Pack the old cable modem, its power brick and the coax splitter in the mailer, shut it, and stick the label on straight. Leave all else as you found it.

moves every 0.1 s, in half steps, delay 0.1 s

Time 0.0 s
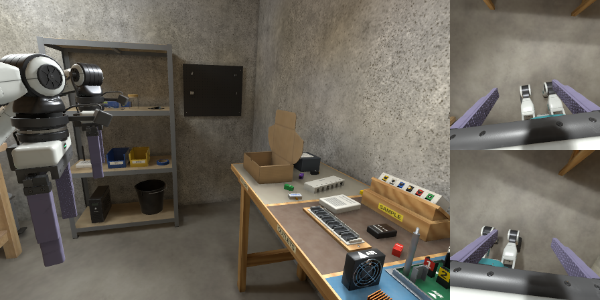C515 R432564337500600500543500410128e409512267 L409560411500600500543500410128e342508442

hold
R500496500 L500496500
R500488500e500488500 L500488500e500488500
R500478500e500476500 L500478500e500476500
R500468500e500466500 L500468500e500466500
R500460500e500462500 L500460500e500462500
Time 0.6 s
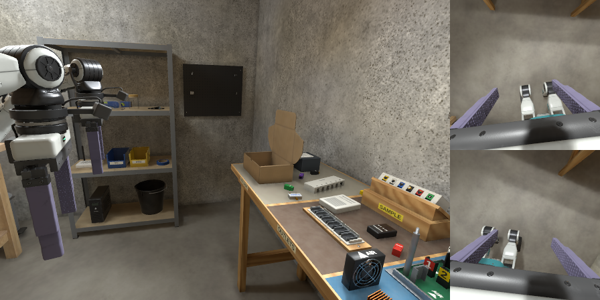C515 R432559337500600500543500410128e409507267 L409556411500600500543500410128e342503442

R500450500e499458502 L500450500e501458498
R500452500e499458502 L500452500e501458498
R500456500e500458500 L500456500e500458498
R500460500e500460500 L500460500e500458500
R500460500e500460500 L500460500e500460500
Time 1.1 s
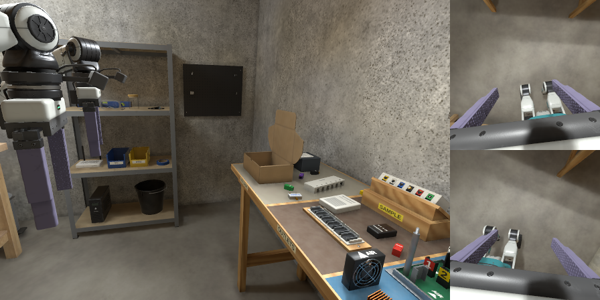C515 R432546337500600500543500410128e408495267 L409543411500600500543500410128e342491441

R500462500e500462500 L500462500e500462502
R500462500e500462500 L500460500e500462500
R500464500e500462500 L500462500e500462500
R500464500e500462500 L500464500e500462500
R500462500e500462500 L500464500e500462500
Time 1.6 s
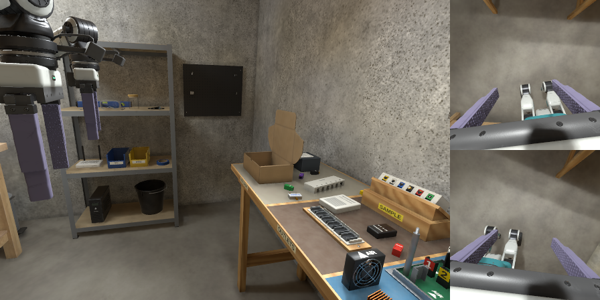C515 R432536337500600500543500410128e408485267 L409532411500600500543500410128e342481442

R500464500e500462500 L500464500e500462500
R500462500e500462500 L500462500e500462500
R500462500e500462500 L500462500e500462500
R500464500e502462500 L500464500e500462502
R500462500e500460500 L500462500e500460500
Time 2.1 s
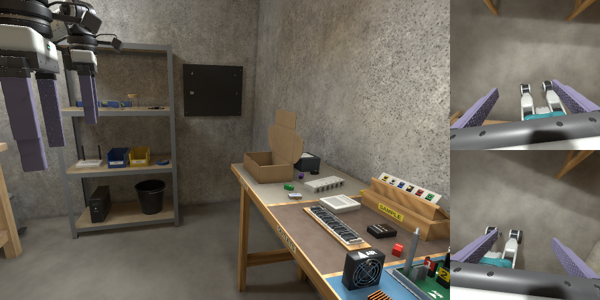C515 R432525337500600500543500410128e408474267 L409521411500600500543500410128e342470442

R500460500e500460500 L500460500e500460500
R500460500e500460500 L500460500e500460500
R500464500e502462500 L500464500e500460502
R500474500e501464498 L500474500e499462504
R500484500e501476498 L500484500e500476502
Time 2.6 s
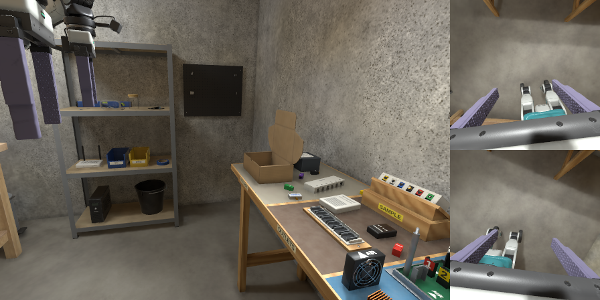C515 R432515337500600500543500410128e409463267 L409511411500600500543500410128e342459442

hold
hold
hold
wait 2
B501500500
B505500502
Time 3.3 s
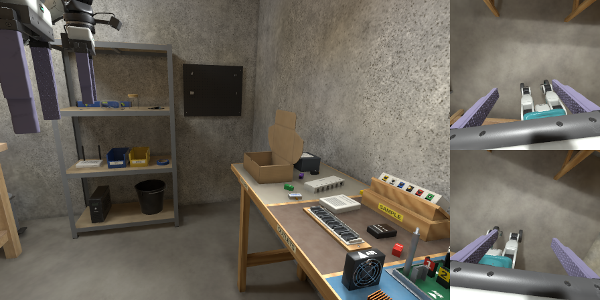C515 R432515337500600500543500410128e409462267 L409511411500600500543500410128e342458442

B512500504
B519500507
B527500509
B534500511
B540501514
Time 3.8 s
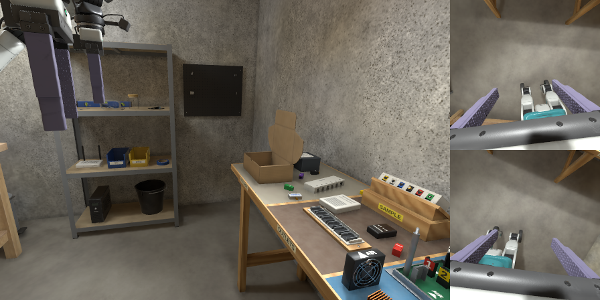C515 R441514344500600500545500411128e422462275 L416511417500600500545500411128e350458448

B546501516
B551501518
B556501519
B560501521
R500500502 B564501522
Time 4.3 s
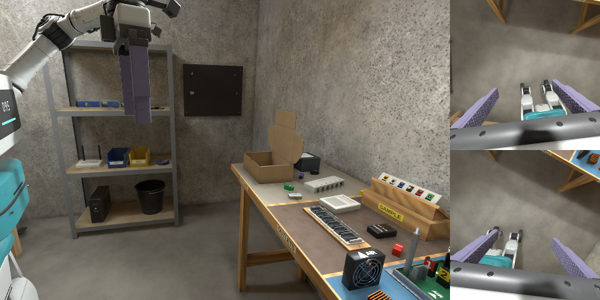C515 R465515365500600500551500414128e452462296 L435511436500600500551500414128e368458463

B567501523
B568502524
B569502524
B570502524
B570501524
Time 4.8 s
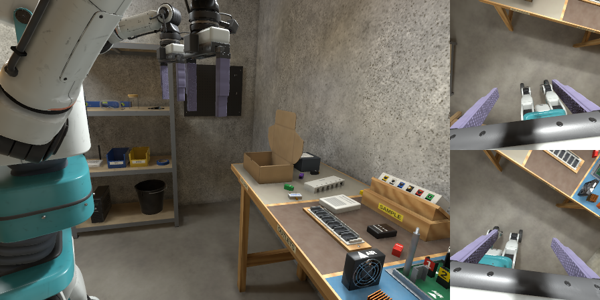C515 R496515396500600500559500419128e490462326 L460511465500600500559500419128e390458485

B568501524
B566501523
B564502522
L498500500 B560502521
B556501519
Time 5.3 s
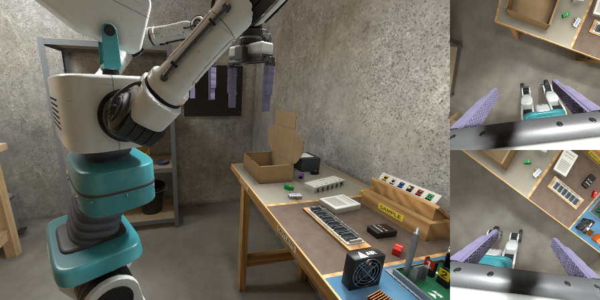C515 R524515429500600500566500425128e523462358 L481511494500600500566500425128e410458508

B551500517
B546500516
B540501514
B533501512
B526500509
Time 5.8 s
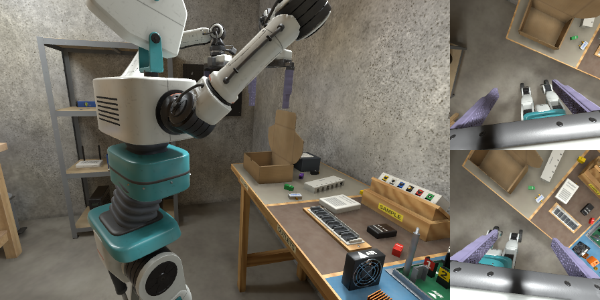C515 R541515454500600500571500429128e543462381 L495511516500600500571500429128e422458524

L499498496 B519500507
B513500504
hold
hold
hold
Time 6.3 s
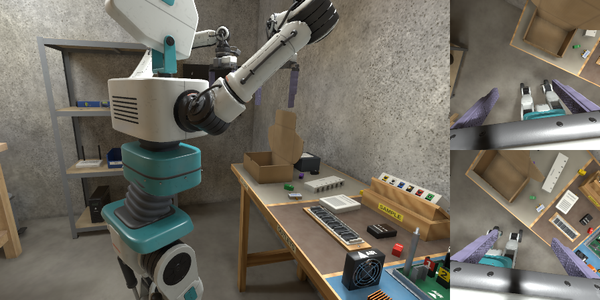C515 R546515461500600500572500430128e548462387 L499511523500600500572500430128e425458528

hold
hold
R521524495501504498483
R544548486501510498500
R559564482501512498500
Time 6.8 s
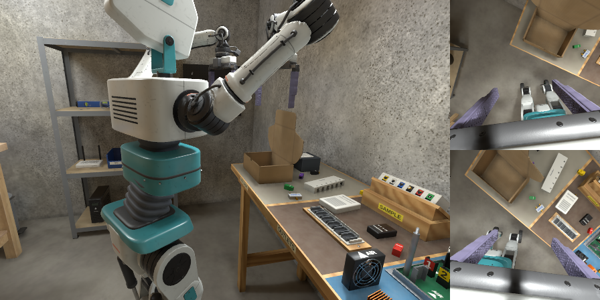C515 R549518460501600500570500429128e550465385 L498511522500600500572500430128e425458528

R566570483503512495500e533550474
R568572482505514495500
R567572480503514495500
R567572480503514495500
R565572481503514495500e523554476
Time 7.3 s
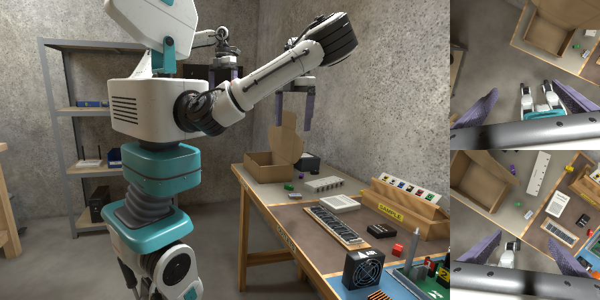C515 R567538454504600503561500420111e558478377 L498511522500600500572500430128e425458528

R567570480503514493500e522554478
R568570482503514493500e518552481
R567572480503514495500e514550482
R567572480503512495500e510544483
R567570480503512493500e509542486
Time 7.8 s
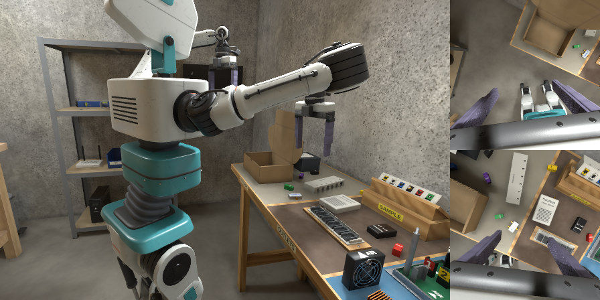C515 R586558449509599504549499413111e563493372 L498511522500600500572500430128e425458528

R565570481503514493500e508538490
R566572483505514495500
R566570483505514495500
R557562482503512495500
R546548485501510496500e507530503
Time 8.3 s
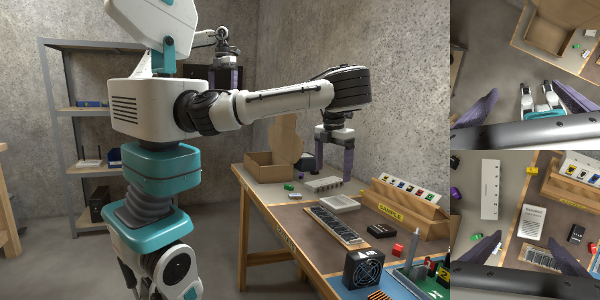C515 R604578443514599506538500407111e565501371 L498511522500600500572500430128e425458528

R527526492e504522501
R510508498
hold
hold
hold
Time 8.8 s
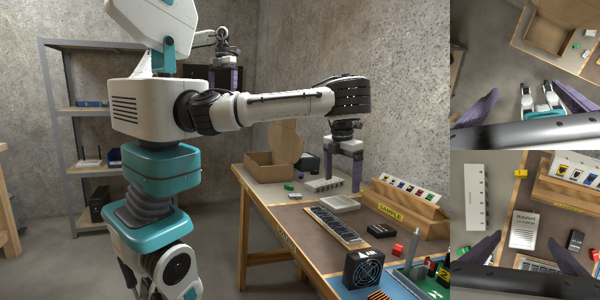C515 R609583442516599506535500406111e565504371 L498511522500600500572500430128e425458528

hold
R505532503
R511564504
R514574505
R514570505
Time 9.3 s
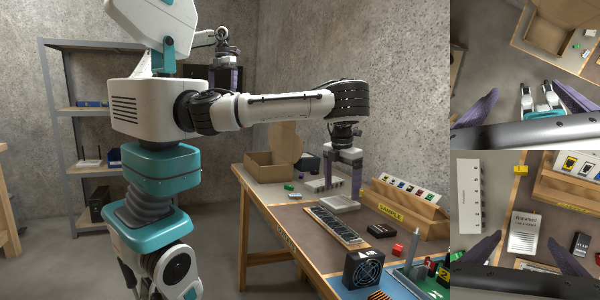C515 R611594443516599505534500406111e567507375 L498511522500600500572500430128e425458528

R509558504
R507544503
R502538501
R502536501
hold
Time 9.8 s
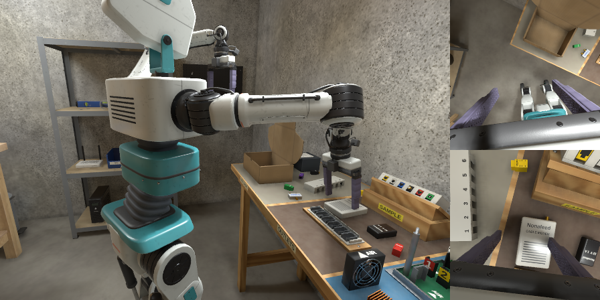C515 R612599443518598501534495406112e568509379 L497511522501600500572500430128e424458528

hold
R498510500
R495488495e492496467
R494474475e486492448
R496472458508500500500
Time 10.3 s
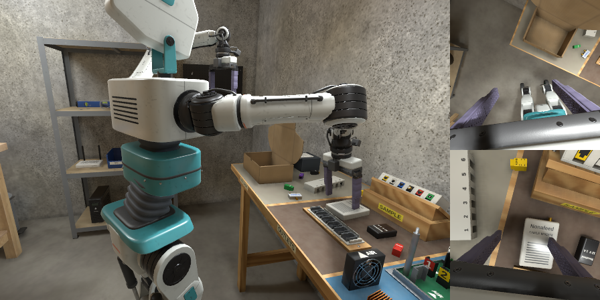C515 R612597441516599504534498406111e567508375 L499511522500600500572500430128e425458528

R502500465
R508530484
R509542496
R506538501
R499540496
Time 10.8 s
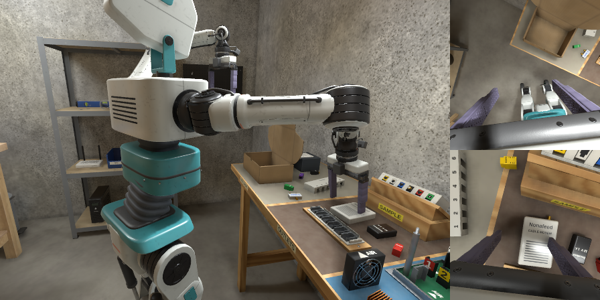C515 R613599436518598504534498406111e566509372 L497510522501600500572499430128e425458528

hold
hold
hold
R495516495
R492496494
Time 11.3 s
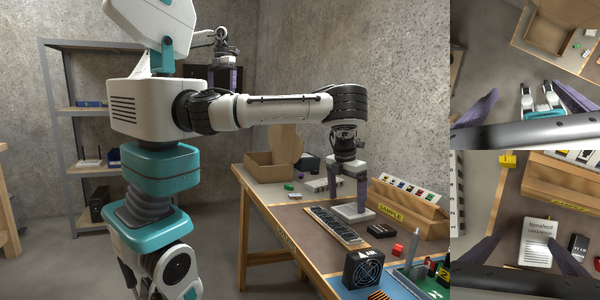C515 R613599436519598502534495406111e566509373 L498511522500600500572500430128e424458528

R488470494
R487446499
R487442499
R493454496
R500472484
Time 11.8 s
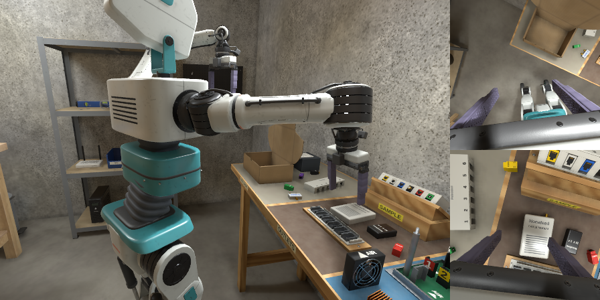C515 R610588435517598506534500406111e564508366 L498511522500600500572500430128e425458528

R505488470
R510506465
R513520468
R510518481
hold
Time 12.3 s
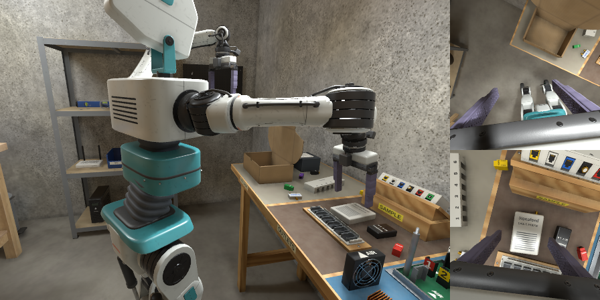C515 R613589427516598506534500406111e561509361 L498511522500600500572500430128e425458528

hold
hold
R502524500e501494504
R504546499e504498509
R506550499e507512511
R506548499e507518511
